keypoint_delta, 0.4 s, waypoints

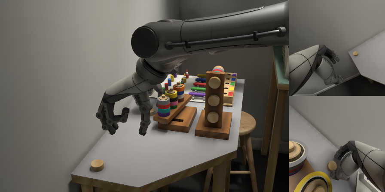R -9 520 1047, 1 100 0, -99 1 16, 49, tips 13 18 134, 25 83 136, 7 83 135, -11 44 71. L -56 350 592, 0 100 0, 97 0 -24, 53, tips 13 -16 134, 26 -85 136, 7 -85 136, -11 -43 71. Base. Camera 558, -2 42 91, 100 5 0

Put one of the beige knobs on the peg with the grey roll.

R500520499480501505516500498t502511500i500489500m500490500r500500499 L499500499506500501497500502t500500500i500501500m500501500r500500500 B500500500
